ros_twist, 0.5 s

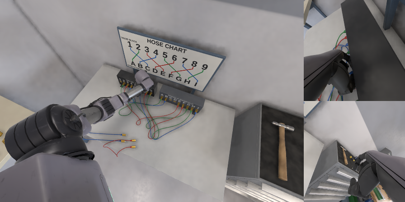R 407 -311 296, 48 -15 -86, 87 20 45, 12, tips 16 27 109, 23 66 110, 5 44 74, -11 40 66, -27 37 59. L 398 542 41, 34 -25 -91, 74 -52 42, 0, tips 12 -39 106, 22 -56 111, 5 -45 63, -12 -43 56, -28 -40 51. Base. Head 59 62. Camera 193 55 896, 24 40 -88, 86 -51 0

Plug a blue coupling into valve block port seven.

right_twist: {linear: {x: 0.000, y: 0.000, z: 0.000}, angular: {x: 0.00, y: 0.00, z: 0.00}}
right_gripper: {position: 0.012}
right_thumb: {thumb_x: 0.000, thumb_y: 0.000, thumb_z: 0.000}
right_index: {index_x: 0.000, index_y: 0.000, index_z: 0.000}
right_middle: {middle_x: 0.000, middle_y: 0.000, middle_z: 0.000}
right_ring: {ring_x: 0.000, ring_y: 0.000, ring_z: 0.000}
right_little: {little_x: 0.000, little_y: 0.000, little_z: 0.000}
left_twist: {linear: {x: -0.001, y: 0.000, z: -0.002}, angular: {x: 0.00, y: 0.00, z: 0.00}}
left_gripper: {position: 0.000}
left_thumb: {thumb_x: -0.005, thumb_y: 0.004, thumb_z: 0.001}
left_index: {index_x: 0.000, index_y: -0.005, index_z: 0.004}
left_middle: {middle_x: 0.000, middle_y: 0.000, middle_z: 0.000}
left_ring: {ring_x: 0.000, ring_y: 0.000, ring_z: 0.000}
left_little: {little_x: 0.000, little_y: 0.000, little_z: 0.000}
cmd_vel: {linear: {x: -0.001, y: 0.000}, angular: {z: 0.001}}
head: {pan: 0.00, tilt: 0.00}
